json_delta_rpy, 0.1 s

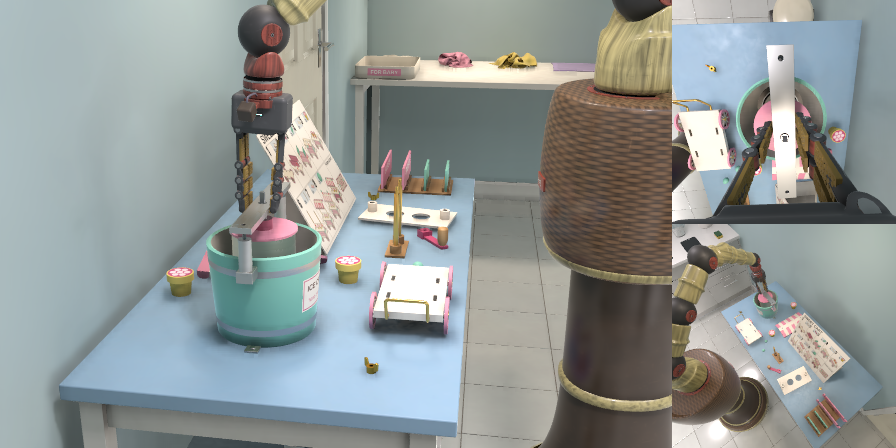R 733 302 244, 6 -1 -100, 99 -13 6, 36. Base. Camera 543 1639 662, 4 -94 -33, -100 -5 0

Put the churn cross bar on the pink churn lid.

{"arm": {"position": {"x": -0.2, "y": -0.1, "z": -4.4}, "grip": 0.00}}
